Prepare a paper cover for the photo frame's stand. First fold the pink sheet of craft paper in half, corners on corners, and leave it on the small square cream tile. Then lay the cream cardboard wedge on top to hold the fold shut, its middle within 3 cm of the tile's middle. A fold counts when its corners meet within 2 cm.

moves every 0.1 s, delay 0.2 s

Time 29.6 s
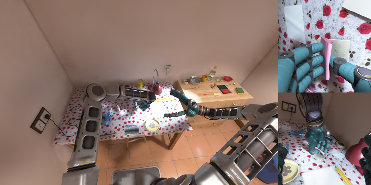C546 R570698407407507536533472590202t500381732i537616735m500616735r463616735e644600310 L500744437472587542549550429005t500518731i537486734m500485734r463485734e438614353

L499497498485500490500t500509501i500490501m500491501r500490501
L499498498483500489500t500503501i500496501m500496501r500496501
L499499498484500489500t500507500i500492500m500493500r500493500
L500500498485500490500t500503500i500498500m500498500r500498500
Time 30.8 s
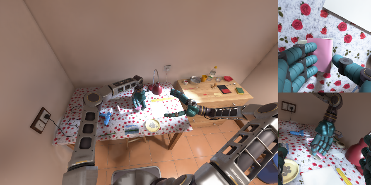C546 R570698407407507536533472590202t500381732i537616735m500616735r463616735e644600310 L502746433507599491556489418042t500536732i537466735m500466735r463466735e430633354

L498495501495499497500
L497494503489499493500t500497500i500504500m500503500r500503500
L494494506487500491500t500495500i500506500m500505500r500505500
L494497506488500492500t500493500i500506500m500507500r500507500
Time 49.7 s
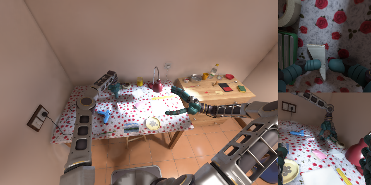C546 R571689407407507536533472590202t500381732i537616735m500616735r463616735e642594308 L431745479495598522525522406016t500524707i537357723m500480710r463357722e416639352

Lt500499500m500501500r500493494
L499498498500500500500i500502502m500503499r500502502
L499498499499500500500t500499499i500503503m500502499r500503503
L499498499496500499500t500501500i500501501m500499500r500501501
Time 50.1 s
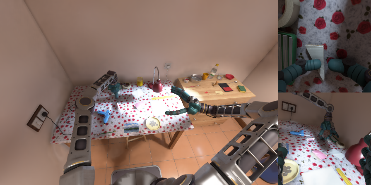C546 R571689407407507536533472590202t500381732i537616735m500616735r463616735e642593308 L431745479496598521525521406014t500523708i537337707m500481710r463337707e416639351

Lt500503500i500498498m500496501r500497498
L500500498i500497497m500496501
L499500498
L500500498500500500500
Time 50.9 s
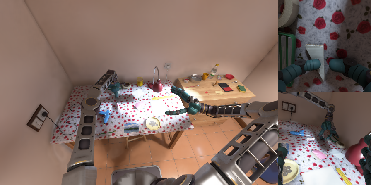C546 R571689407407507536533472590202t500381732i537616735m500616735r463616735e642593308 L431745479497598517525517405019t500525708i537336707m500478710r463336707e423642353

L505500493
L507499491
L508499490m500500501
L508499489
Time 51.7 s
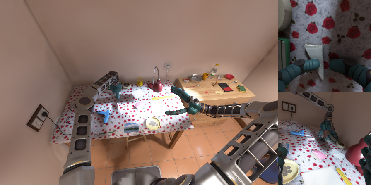C546 R571689407407507536533472590202t500381732i537616735m500616735r463616735e642594308 L435745475496598518525518405021t500526708i537336707m500476710r463336707e416638352

hold
L502500495
L505500492
L509499489
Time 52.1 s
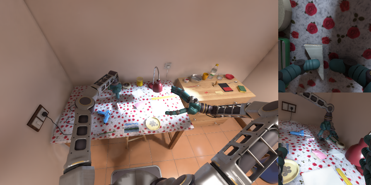C546 R571689407407507536533472590202t500381732i537616735m500616735r463616735e642593308 L435745474497598517526518405021t500526708i537336707m500476711r463336707e416638351

L512499486m500501500
L515499483
L516499480m500501500
L517499480
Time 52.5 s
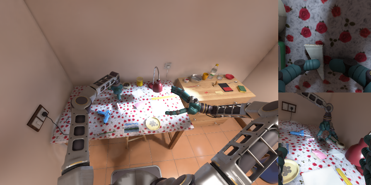C546 R571689407407507536533472590202t500381732i537616735m500616735r463616735e642594308 L440745469496598518526518405021t500526708i537336707m500477711r463336707e411634350

L517499480
L517499480
L517499481m500501501
L516499483
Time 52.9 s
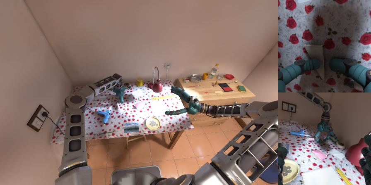C546 R571689407407507536533472590202t500381732i537616735m500616735r463616735e642594308 L448745462496598519526519405020t500526708i537336707m500477710r463336707e406629348

L514499484
L511499486
L508499489
L504499493
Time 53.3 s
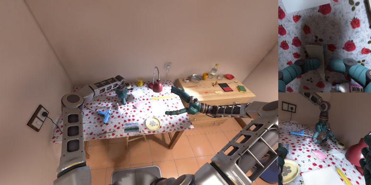C546 R571689407407507536533472590202t500381732i537616735m500616735r463616735e642594308 L454745456496598518526519405020t500526708i537336707m500478711r463336707e404626347

hold
hold
L499496499t500501500m500499500
L499493498t500506500m500492500
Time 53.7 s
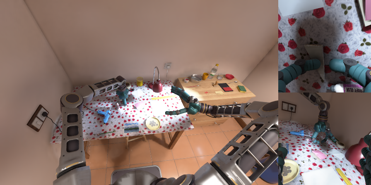C546 R571689407407507536533472590202t500381732i537616735m500616735r463616735e642594308 L455745454497598518526518405020t500526708i537336707m500478711r463336707e404626346

L500491500499497500500t500512500m500486499
L501492503499494500500t500512501
L502493506498492499500t500508500m500493500
L502495507498491500500
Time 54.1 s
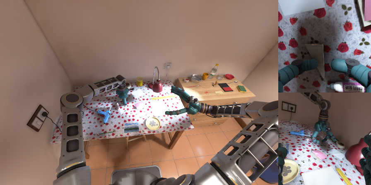C546 R571689407407507536533472590202t500381732i537616735m500616735r463616735e642593308 L456743454496599516530517406040t500535708i537336707m500467710r463336707e406625347

L502497506498490500500
L502500506498490500500
L501503506499491500500
L501507504499493500500
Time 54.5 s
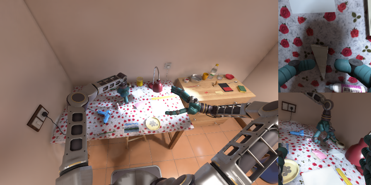C546 R571689407407507536533472590202t500381732i537616735m500616735r463616735e642593308 L456742457495599512543513411046t500538707i537336707m500465711r463336707e413627350

L501505502
hold
hold
hold
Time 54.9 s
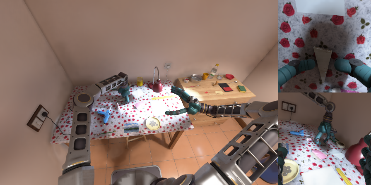C546 R571689407407507536533472590202t500381732i537616735m500616735r463616735e642593308 L457745459495599510549511413046t500539708i537336707m500465711r463336707e416630351

hold
L499501500
L499502502500499500500
L499502501
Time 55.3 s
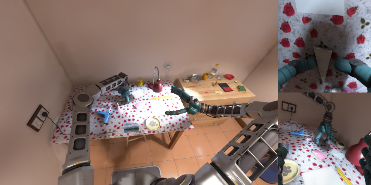C546 R571689407407507536533472590202t500381732i537616735m500616735r463616735e642593308 L457745459494599511548512413046t500539708i537336707m500465711r463336707e416630351

hold
L499498499
L499498499t500498500m500503500
L499499499t500493500m500508500
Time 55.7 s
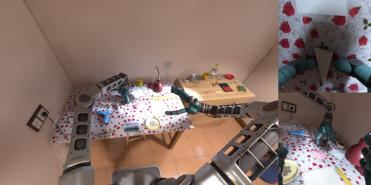C546 R571689407407507536533472590202t500381732i537616735m500616735r463616735e642593308 L457746459494599510549512414046t500539708i537336707m500465711r463336707e417631352

Lt500489500m500512500
Lt500488500m500512500
Lt500491500m500505500
Lt500504500m500501499
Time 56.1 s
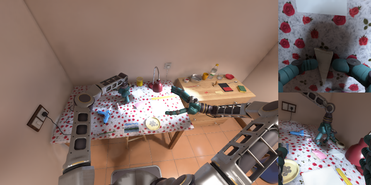C546 R571689407407507536533472590202t500381732i537616735m500616735r463616735e642593308 L457746459494599510549512414028t500530708i537336707m500474711r463336707e417631352

Lt500503498i500505504m500505497r500503502
Li500510508r500507506
Lt500499499i500510508m500505498r500510508
L500499499i500510508m500504499r500510508
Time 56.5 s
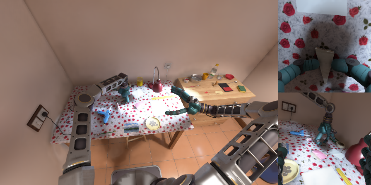C546 R571689407407507536533472590202t500381732i537616735m500616735r463616735e642593308 L457746459494599510549512414028t500532707i537340710m500476710r463339709e417631351

Li500510507r500510508
Li500511507r500510507
L499499499i500511507r500509506
Li500508505
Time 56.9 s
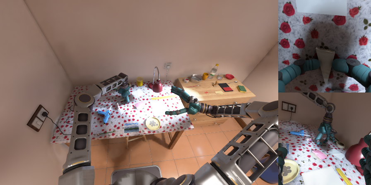C546 R571689407407507536533472590202t500381732i537616735m500616735r463616735e642593308 L457746460494599510549512414028t500532708i537353720m500476710r463351719e417631352

Lr500506503
Lr500505503
hold
L500498499
L501490498501500500500
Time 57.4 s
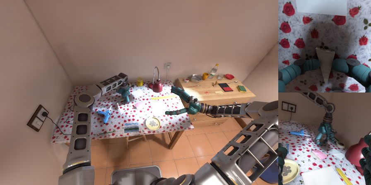C546 R571689407407507536533472590202t500381732i537616735m500616735r463616735e642593308 L457746459494599510549512414028t500532708i537361724m500476710r463360725e417631352

L502480497502500500500
L506468495503500500500
L512463492503500500500
L522465487503502500500
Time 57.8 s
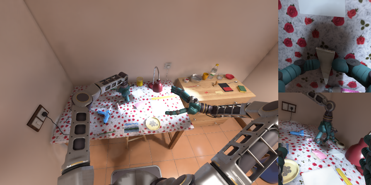C546 R571689407407507536533472590202t500381732i537616735m500616735r463616735e642593308 L458739459494599513549514414028t500532708i537361724m500477710r463361725e414626350

L531471483503504499500
L538478480503505499500
L540482480502506499500
L542487478501506499500
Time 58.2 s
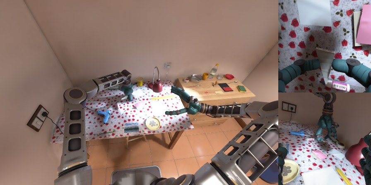C546 R571689407407507536533472590202t500381732i537616735m500616735r463616735e642594308 L470727453495598520545520413028t500532708i537361724m500477710r463361725e412614347

L541492479501506499500
L541499479501506499500
L537503481500506499500
L533506484499505499500
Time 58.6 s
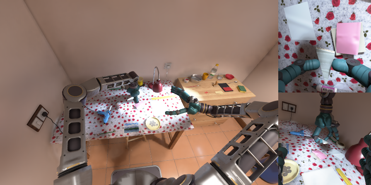C546 R571689407407507536533472590202t500381732i537616735m500616735r463616735e642594308 L488725445497597523538523410028t500532708i537361724m500477710r463361725e416609348

L527509487497503499500
L520511489
L514510492497500500500
L506505495
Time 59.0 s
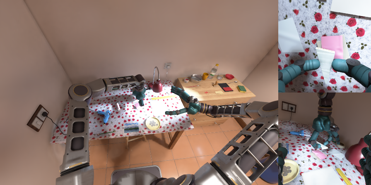C546 R571689407407507536533472590202t500381732i537616735m500616735r463616735e642593308 L500729440498598521534521408028t500532708i537361724m500477710r463361725e422611350

hold
hold
hold
L500504499499500499500
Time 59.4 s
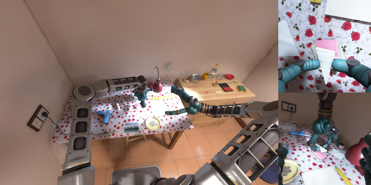C546 R571689407407507536533472590202t500381732i537616735m500616735r463616735e642593308 L502731439497598520534519408028t500532708i537361724m500477710r463361725e424612351

L500511500498500500500
L499515500497500501500
L500514500497500501500
L499514499497500501500
